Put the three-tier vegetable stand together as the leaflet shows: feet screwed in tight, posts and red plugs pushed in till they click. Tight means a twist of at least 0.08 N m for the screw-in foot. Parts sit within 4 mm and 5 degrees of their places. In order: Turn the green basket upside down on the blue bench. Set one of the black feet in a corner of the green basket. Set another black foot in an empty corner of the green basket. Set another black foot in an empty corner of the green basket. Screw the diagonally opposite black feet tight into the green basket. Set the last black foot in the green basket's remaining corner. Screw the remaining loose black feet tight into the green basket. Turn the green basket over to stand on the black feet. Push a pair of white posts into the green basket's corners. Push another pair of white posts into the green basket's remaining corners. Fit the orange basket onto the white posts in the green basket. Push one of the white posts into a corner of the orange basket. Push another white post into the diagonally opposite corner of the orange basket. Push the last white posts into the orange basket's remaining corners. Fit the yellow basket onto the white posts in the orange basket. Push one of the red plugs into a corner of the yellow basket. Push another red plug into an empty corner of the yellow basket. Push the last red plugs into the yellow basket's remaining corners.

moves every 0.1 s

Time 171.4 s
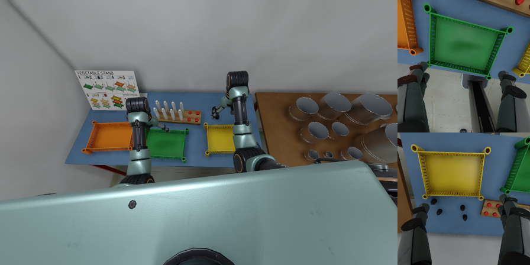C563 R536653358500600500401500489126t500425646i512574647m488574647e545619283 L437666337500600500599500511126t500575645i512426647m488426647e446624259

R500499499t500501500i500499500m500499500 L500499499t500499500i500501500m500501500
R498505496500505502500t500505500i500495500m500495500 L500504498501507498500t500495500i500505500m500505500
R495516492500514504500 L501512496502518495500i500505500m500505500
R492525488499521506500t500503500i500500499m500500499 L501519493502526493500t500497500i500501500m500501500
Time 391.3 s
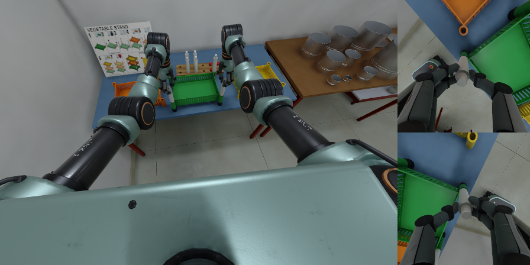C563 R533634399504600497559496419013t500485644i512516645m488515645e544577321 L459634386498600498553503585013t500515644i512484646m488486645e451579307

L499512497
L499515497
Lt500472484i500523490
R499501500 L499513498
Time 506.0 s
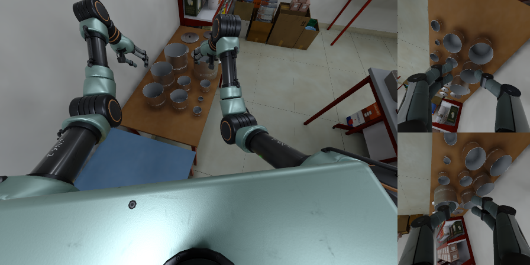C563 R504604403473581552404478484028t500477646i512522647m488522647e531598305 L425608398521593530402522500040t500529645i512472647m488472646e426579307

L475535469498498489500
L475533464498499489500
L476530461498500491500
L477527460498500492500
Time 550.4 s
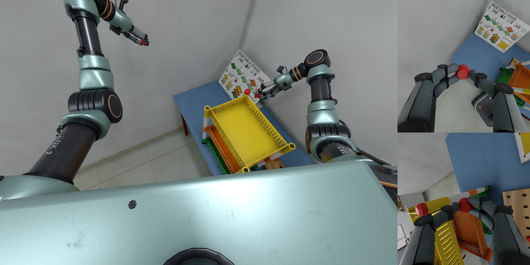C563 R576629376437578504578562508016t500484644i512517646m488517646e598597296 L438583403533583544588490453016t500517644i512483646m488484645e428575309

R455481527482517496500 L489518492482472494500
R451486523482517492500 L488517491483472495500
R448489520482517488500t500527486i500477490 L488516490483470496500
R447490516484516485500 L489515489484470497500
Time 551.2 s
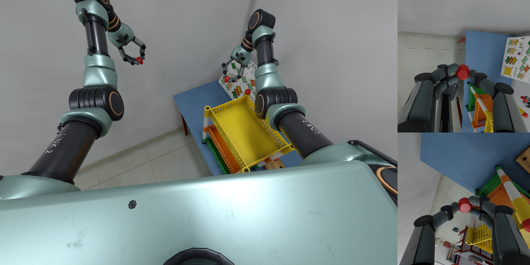C563 R533618392469595490581521445016t500484644i512517646m488517646e555582320 L429598395514597521585478547016t500517644i512483646m488484645e430573310

R450471502500514480500 L490512486487468502500
R456468501503513482500 L491510486488468502500
R461466500505511485500 L492509486489468503500
R472472499505508489500 L492508487491473504500
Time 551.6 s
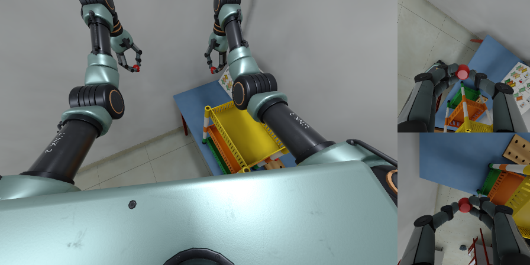C563 R516607394491600495573503432016t500484644i512517646m488517646e536571321 L425602390505599509558490581016t500517644i512483646m488484645e431572310

R481480498504506493500 L494507489492478503500
R491489498502503497500 L498503493495487502500
hold
R502499498500500500500
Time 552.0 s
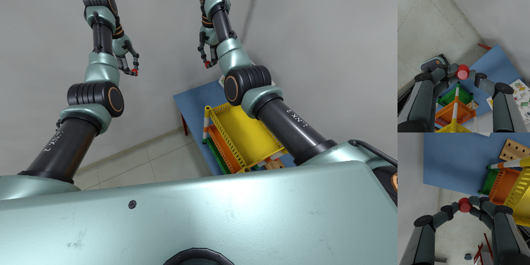C563 R509600394500600500568500427016t500484644i512517646m488517646e531566321 L423605387500600500535500594016t500517644i512483646m488484645e431570311

R502500498 L501499498500500500500
hold
B499500499
B495501493
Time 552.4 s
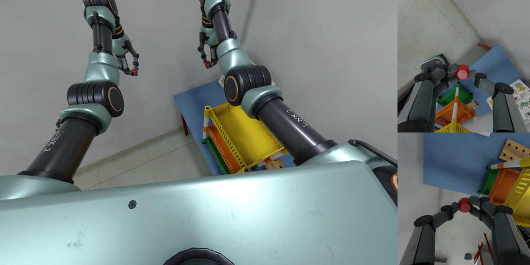C563 R509600394500600500568500427016t500484644i512517646m488517646e531566321 L423605387500600500534500594016t500517644i512483646m488484645e431570311

B487501481
B477502468
Rm500476489 L504496494501500500500 B467504456
B459505444
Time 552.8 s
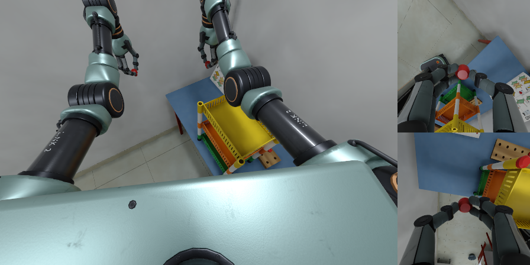C563 R509600393501600500568499427016t500484644i512517646m488517646e534567315 L423606386500600499535501594016t500517644i512483646m488484645e434571307

B454506437
B450507432
B446508425
B447508425
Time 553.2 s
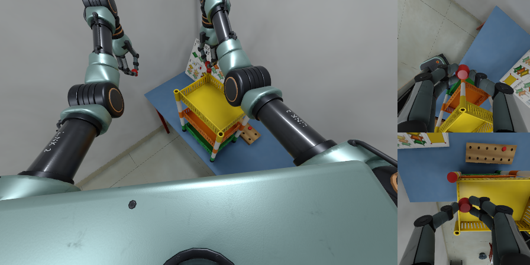C563 R508600394500600500568500427016t500484644i512517646m488517646e530567321 L423605387500600500534500594016t500517644i512483646m488484645e430571311

B447508425
B451507432
B455506438
B460505445
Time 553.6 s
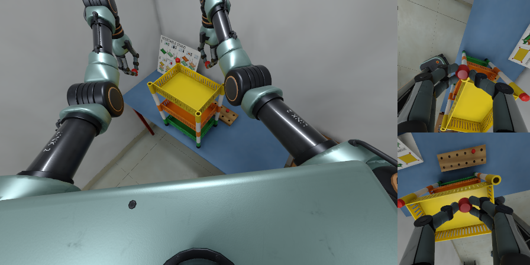C563 R508600394500600500568500427016t500484644i512517646m488517646e530566321 L423605387500600500535500594016t500517644i512483646m488484645e430570311

B469504457
B478503468
B487501481
hold
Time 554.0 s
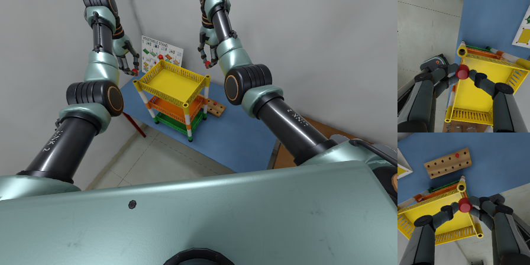C562 R508600395500600500568500427016t500484644i512517646m488517646e531566322 L423605388500600500535500594016t500517644i512483646m488484645e431570313

hold
hold
hold
hold
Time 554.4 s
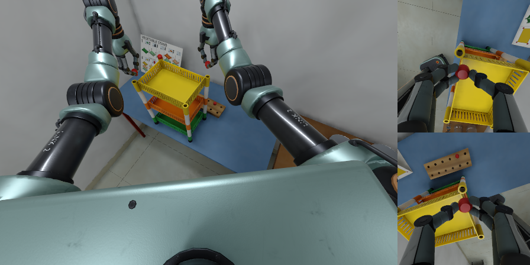C563 R509600394500600500568500427016t500484644i512517646m488517646e531566320 L423606387500600500535500594016t500517644i512483646m488484645e431570310

hold
hold
hold
hold
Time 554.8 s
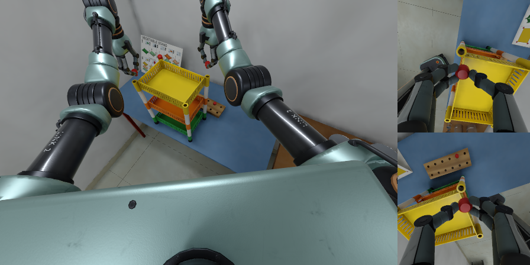C563 R509600394500600500568500427016t500484644i512517646m488517646e531566321 L423605387500600500534500594016t500517644i512483646m488484645e431570311

hold
R498508498 L498503497
R495517497500499500500 L495506495500499500500
R494520496 L494507495
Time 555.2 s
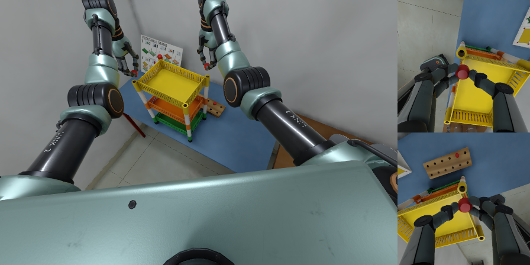C563 R507604394500600500569500427016t500484644i512517646m488517646e530568320 L422607387500600500534500594016t500517644i512483646m488484645e430572310

R495516497 L495506496
R498508498
R500503498 L500501497
hold
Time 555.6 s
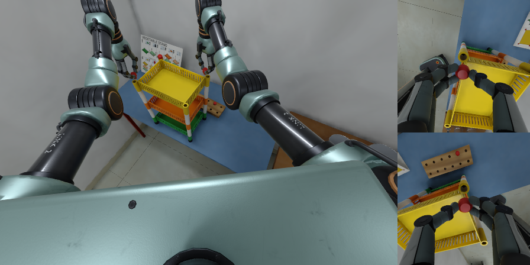C563 R506609394500600500569500427016t500484644i512517646m488517646e530569320 L420609386501600500534500594016t500517644i512483646m488484645e430573310

hold
hold
hold
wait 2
R502499497t500526487i500476489
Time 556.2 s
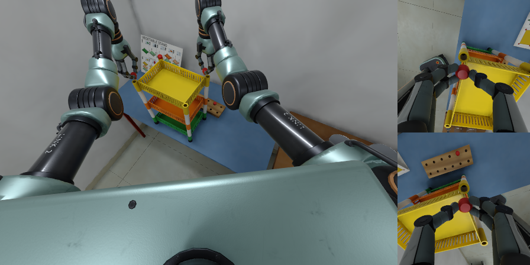C563 R506609394500600500569500427016t500484644i512517646m488517646e530569320 L420609386500600500534500594016t500517644i512483646m488484645e430573310

hold
R502499497
hold
hold
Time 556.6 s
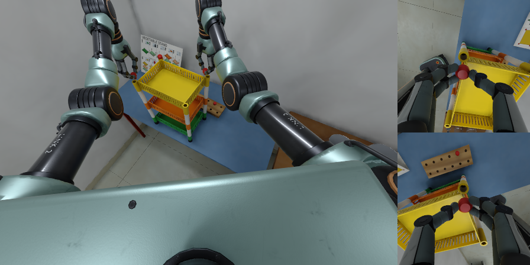C563 R506609394500600500569500427016t500484644i512517646m488517646e530570319 L420609386500600500534500594016t500517644i512483646m488484645e430573310

R506490498
R510480498500501499500
R511478498499502498500
R509482498
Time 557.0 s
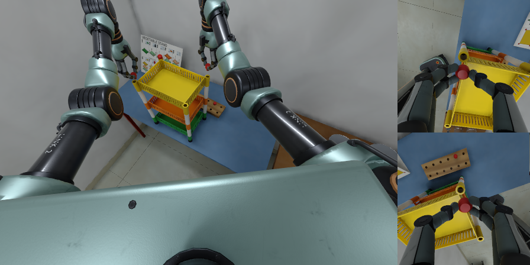C563 R510602394502600499567498426016t500484644i512517646m488517646e531567321 L420609386500600500534500594016t500517644i512483646m488484645e430573310

R506488498
L500499498
hold
hold
hold
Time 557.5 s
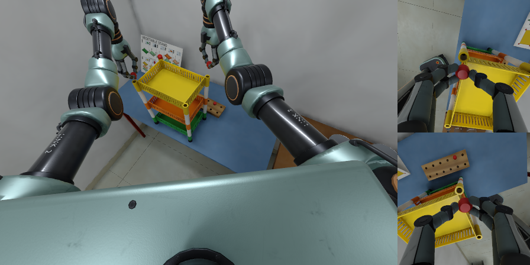C563 R510600394502600499567498426016t500484644i512517646m488517646e531566321 L420609386501600500534500594016t500517644i512483646m488484645e430573310

B501504503
B503507506
B503507506
hold
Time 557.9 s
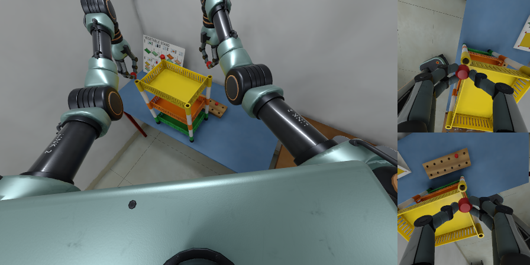C563 R510600394502600499567498426016t500484644i512517646m488517646e531566321 L420609386500600500534500594016t500517644i512483646m488484645e429573310

hold
hold
hold
hold
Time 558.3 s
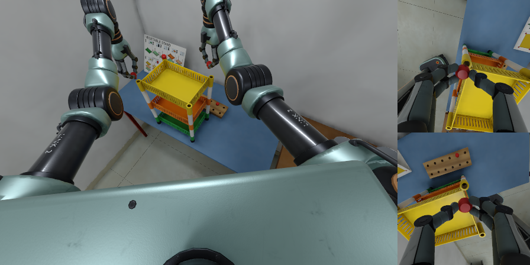C563 R510600394502600499567498426016t500484644i512517646m488517646e531566321 L420609386500600500534500594016t500517644i512483646m488484645e429573310

hold
hold
R499509498
R501518497
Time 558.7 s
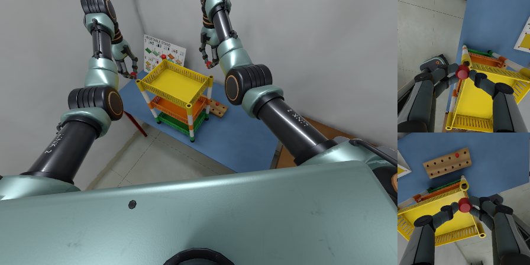C563 R510600394502600499567498426016t500484644i512517646m488517646e531567321 L420609386500600500534500594016t500517644i512483646m488484645e430573310

R503520497
R503514498
R502508498
R500504498
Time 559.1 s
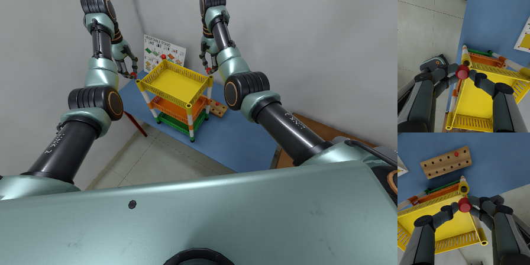C563 R510608394502600499567498426016t500484644i512517646m488517646e531570320 L420609386500600500534500594016t500517644i512483646m488484645e429573310

R500500498
hold
hold
hold
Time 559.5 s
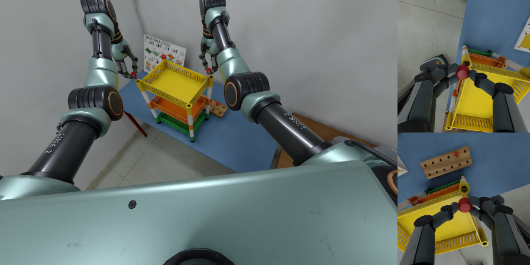C563 R511609394502600499567498426016t500484644i512517646m488517646e532571320 L420609386501600500534500594016t500517644i512483646m488484645e430573310

R508502503
R514506508
R511508506
R505509501
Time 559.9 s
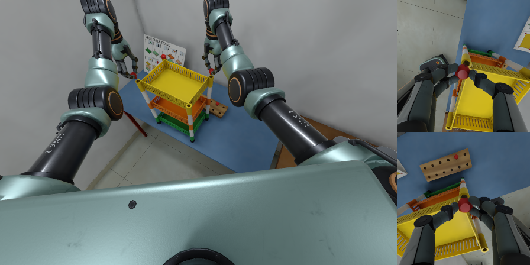C563 R514612397502600499567498426016t500484644i512517646m488517646e534568321 L420609386500600500534500594016t500517644i512483646m488484645e429573310

R501509498500500500500
R500508497t500526488m500475488
R500507497
R501506497
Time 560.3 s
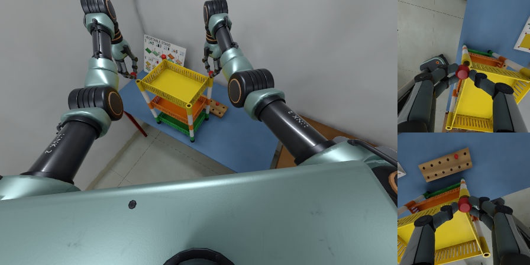C563 R514616397502600499567497426017t500483645i512516646m488517645e534569321 L420609386501600500534500594016t500517644i512483646m488484645e430573310

R501506497
R501505497
R501504497
hold
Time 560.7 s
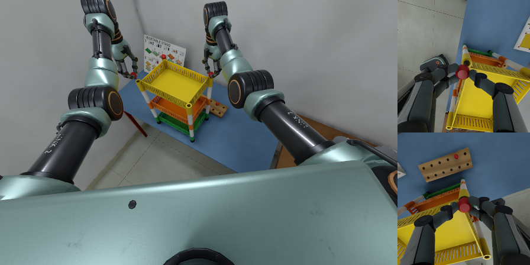C563 R514617397502600499567498426016t500483645i512516645m488516645e534570321 L420609386500600500534500594016t500517644i512483646m488484645e429573310

hold
R501508497
R501513497
R501514497t500528486i500478489m500477489 L501499498
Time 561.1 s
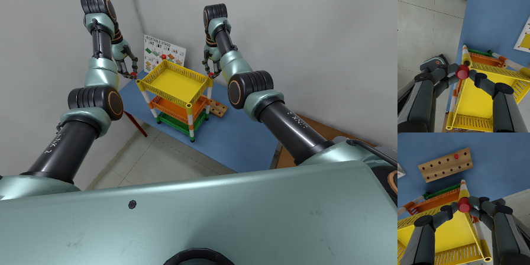C563 R514618398502600499567498426016t500482645i512516645m488516645e534570322 L420609387500600500534500594016t500517644i512483646m488484645e429573311

R501516497
hold
R501511498t500529483i500479491m500479491
R501505498
